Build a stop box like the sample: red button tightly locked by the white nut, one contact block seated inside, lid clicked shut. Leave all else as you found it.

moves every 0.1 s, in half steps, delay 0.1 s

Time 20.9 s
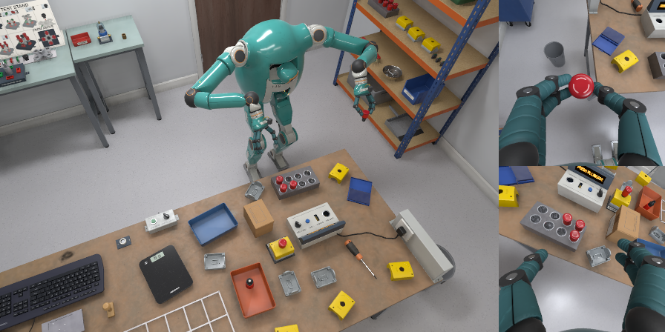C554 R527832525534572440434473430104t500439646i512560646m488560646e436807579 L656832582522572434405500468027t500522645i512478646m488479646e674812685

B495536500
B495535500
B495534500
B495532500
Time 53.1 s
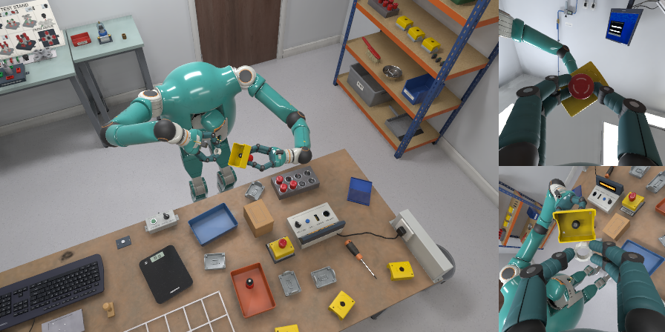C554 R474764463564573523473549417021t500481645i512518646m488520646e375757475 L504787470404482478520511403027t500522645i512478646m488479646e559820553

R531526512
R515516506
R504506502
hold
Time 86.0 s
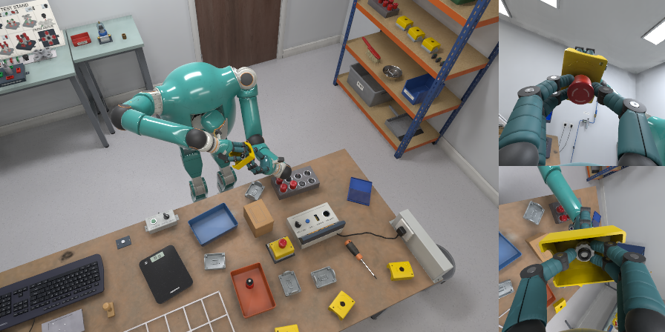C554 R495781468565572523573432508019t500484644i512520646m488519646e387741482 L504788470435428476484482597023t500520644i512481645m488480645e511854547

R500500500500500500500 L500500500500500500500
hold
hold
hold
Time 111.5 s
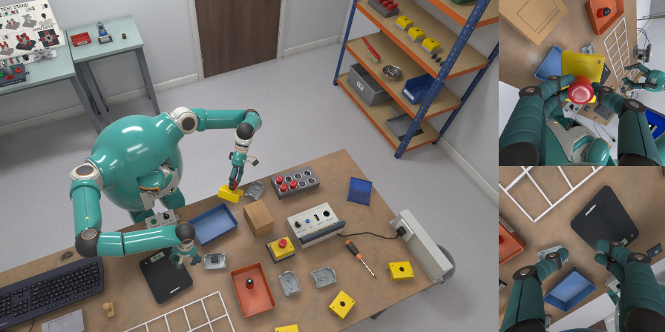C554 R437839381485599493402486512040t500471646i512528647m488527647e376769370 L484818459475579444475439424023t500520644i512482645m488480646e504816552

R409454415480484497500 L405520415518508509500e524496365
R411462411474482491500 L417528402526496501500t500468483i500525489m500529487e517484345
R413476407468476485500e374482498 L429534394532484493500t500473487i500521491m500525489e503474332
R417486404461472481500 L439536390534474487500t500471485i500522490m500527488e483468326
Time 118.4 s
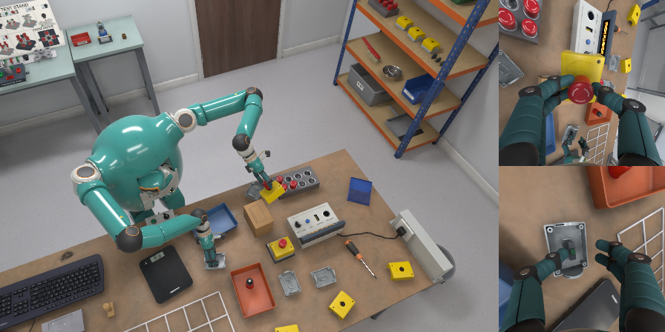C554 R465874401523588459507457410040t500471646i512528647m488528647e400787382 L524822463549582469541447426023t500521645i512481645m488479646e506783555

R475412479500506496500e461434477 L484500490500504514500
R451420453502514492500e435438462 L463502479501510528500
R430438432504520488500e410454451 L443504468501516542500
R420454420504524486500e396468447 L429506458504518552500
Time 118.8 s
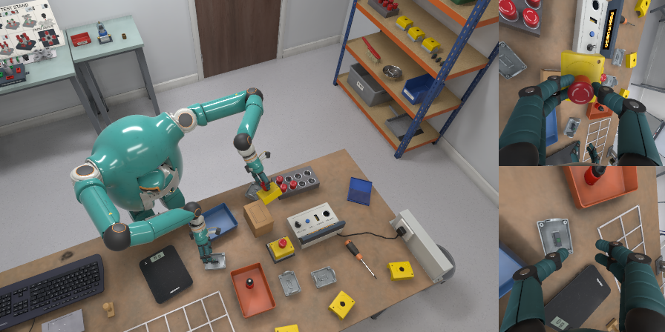C554 R460856396524588458501457410040t500471646i512528647m488528647e392774377 L520823461539586468544452424023t500521645i512481645m488479646e507784553

R415462416504526486500e389476453 L416508450504522558500
R417464416504526486500e385480463 L410512443504524556500
R417460416502526484500e379478474 L406512435503524548500
R416464418502526486500e379484484 L404518431505524540500
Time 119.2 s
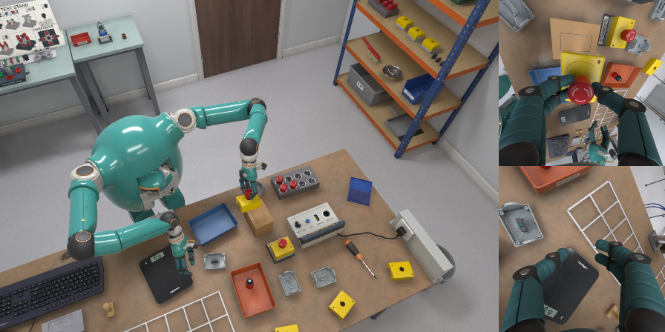C554 R442847378526586456480460410040t500471646i512528647m488528647e367768367 L501825451496594467546472416023t500521645i512481645m488480646e511791541

R418462418504526486500e378486494 L406518425505524528500
R417460416504526484500e376488504 L410518419506522514500
R415466416504526486500e380492512 L411524415510518502500
R416464418502524486500 L413522411510514492500
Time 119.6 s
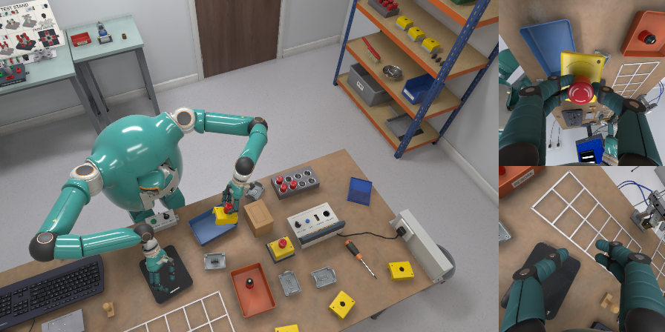C554 R424839360527584453458466416040t500471646i512528647m488528647e340765366 L480829435470592475535486407023t500521645i512481645m488480646e511799519

R426464428502522486500 L415522408511512482500
R438472440502520490500 L415524408515510476500t500473487i500520492m500523490
R453478453502514492500 L419526406517510469500t500470484i500522490m500526488
R467484467500510494500 L425528406517508465500t500473487i500519492m500523490
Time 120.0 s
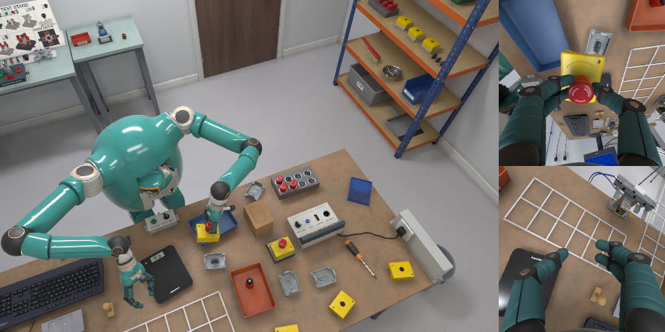C554 R408831345527582450442473423040t500471646i512528647m488528647e319765371 L461835415479597487525493403023t500521645i512482645m488480646e503798488

R483492482 L440540426513504472500t500470485i500522491m500526489
L456552449507502480500t500467482i500525489m500529487
R502500502500500500500 L481552475504502490500t500465480i500527488m500530486
L496542490
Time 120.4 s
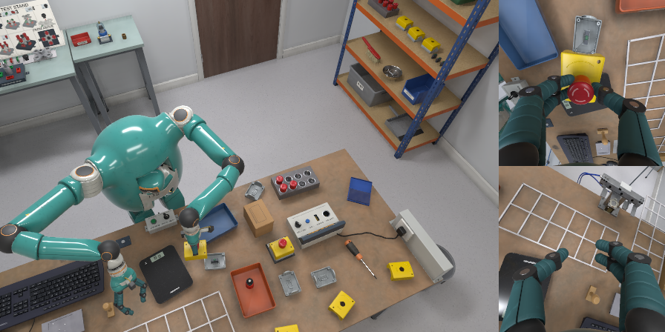C554 R403829340527582449438475426040t500471646i512528647m488528647e314765373 L448844399499600499520499402023t500521645i512482645m488480646e485795464

L500524500t500467482i500525489m500529487
L500508502498500500500t500473487i500521492m500524490
Lt500476489i500518493m500522491
hold
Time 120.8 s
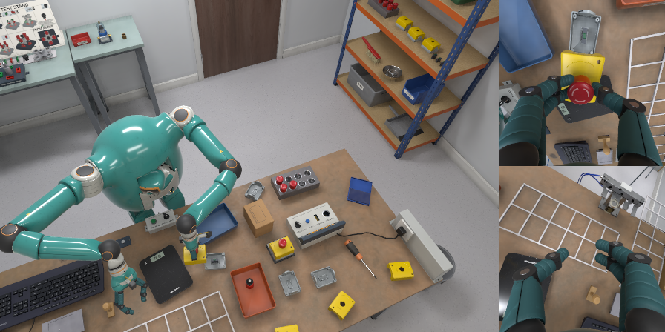C554 R403829340527582449438475426040t500471646i512528647m488528647e314765373 L447849398501600499519499402023t500520644i512481645m488479646e484797463

L504502500
L522508501
L546516505500502500500
R500500500 L570528510
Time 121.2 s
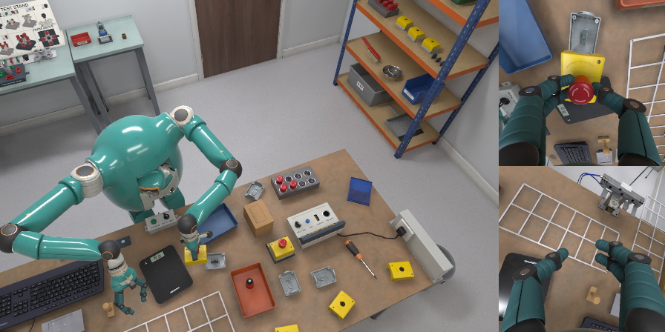C554 R403829340527582449438475426040t500471646i512528647m488528647e314765373 L449850398501600499519499402023t500521645i512481645m488479646e484798464

L580538512500502500500
L564552508500502500500
L536558503
L514552502
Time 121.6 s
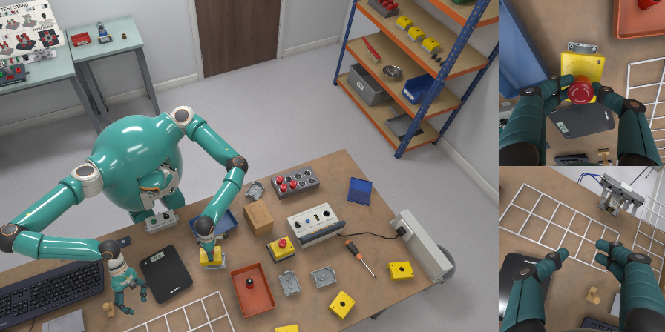C554 R404829340527582449438475426040t500471646i512528647m488528647e314765373 L464859400501600499517499402023t500521645i512481645m488479646e490802470

L502538500
L500520500
hold
hold
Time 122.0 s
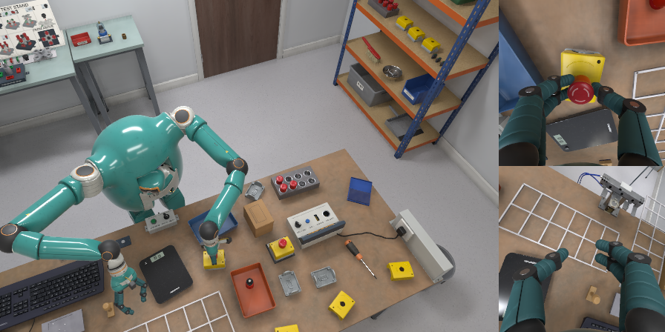C554 R403829340527582449438475426040t500471646i512528647m488528647e314765373 L466867400501600499517499402023t500521645i512481645m488479646e490806471

hold
L500502500
L500504500500502502500
L498508502
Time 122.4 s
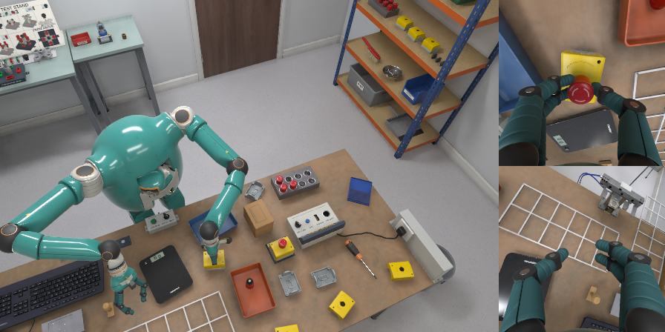C554 R403829340527582449438475426040t500471646i512528647m488528647e314765373 L466868400501600499517499401023t500521645i512481645m488479646e490806471

L498512502
L498514500t500471486i500521491m500524490
L498518500t500468483i500524489m500527488
L498524502t500465480i500526488m500530486
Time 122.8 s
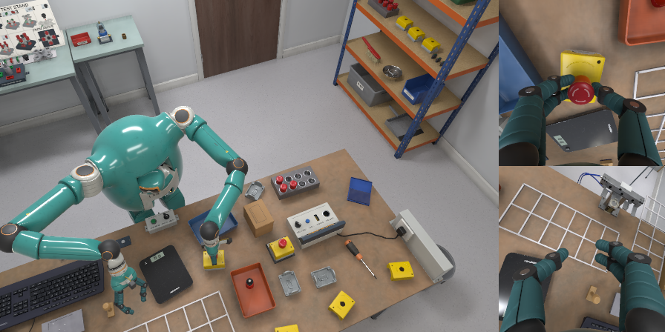C554 R403829340527582449438475426040t500471646i512528647m488528647e314765373 L466868400500600499516499401023t500521644i512482645m488480645e490806472

L500528502
L500530502t500464479m500528488
L498534502
R502502498 L502502498
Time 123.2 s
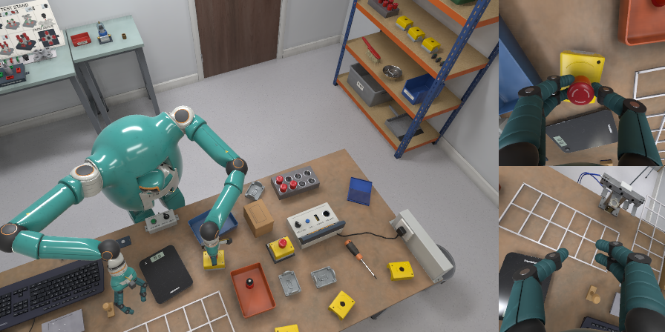C554 R403829341527582449438475426040t500471646i512528647m488528647e314765373 L466869400500600498516498401022t500520644i512482644m488479645e490807472

L500500500
hold
hold
hold
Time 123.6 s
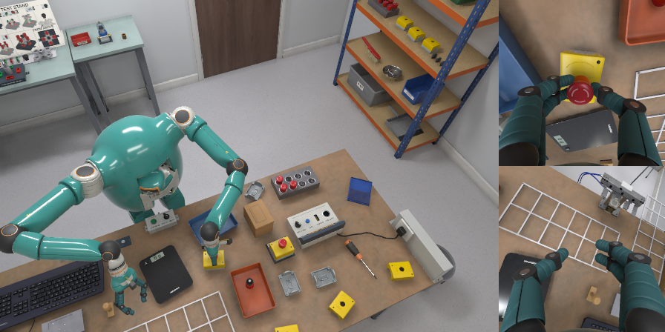C554 R403830340527582449438475426040t500471646i512528647m488528647e314765373 L466868400500600499516499401022t500520644i512481645m488479645e490807471

L500504500
L500504502t500471485i500522491m500524491
L498504504t500488496i500509498m500510498
L498504502500502500500t500501500i500499500m500499500
Lt500502500i500498500m500498500
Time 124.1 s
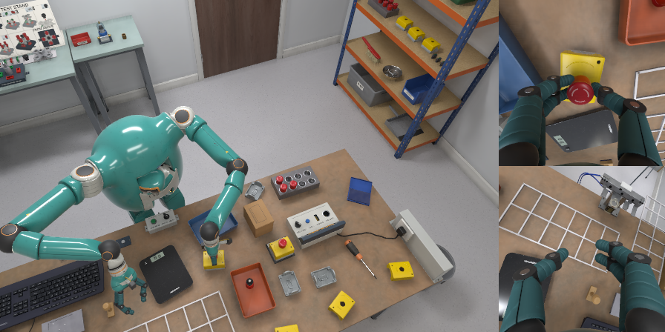C554 R403830340527582449438475426040t500471646i512528647m488528647e314765373 L466868400500600499516499401023t500520644i512481645m488479645e490806471

L500502500500498500500t500502500i500497500m500497500
L500480502t500503500i500496500m500496500
L498452502498500498500t500511501i500488501m500489501
L496422512490500496500t500512501i500488501
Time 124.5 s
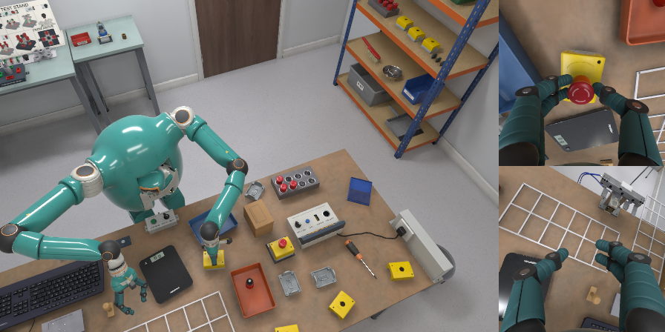C554 R403830340527582449438475426040t500471646i512528647m488528647e314765373 L466867400500600499517499401030t500524644i512478645m488476646e490806471

L493408528480500497500
L491412544468500493500t500504500
L488426554458500491500
L486436556456500491500
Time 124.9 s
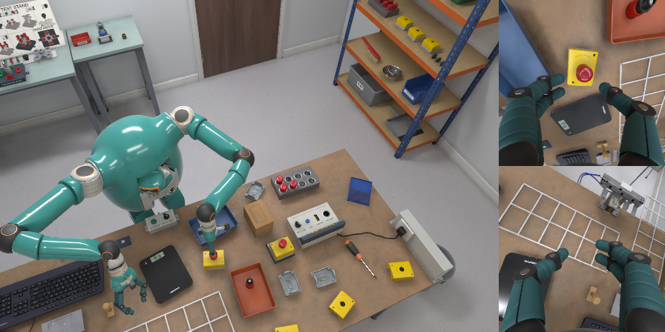C554 R403830340527582449438475426040t500471646i512528647m488528647e314765373 L465849405504599484516483403051t500535645i512467646m488466647e498798480

L486448552462502491500
L487458542470502493500
L491470530478500497500
L496484516486500498500
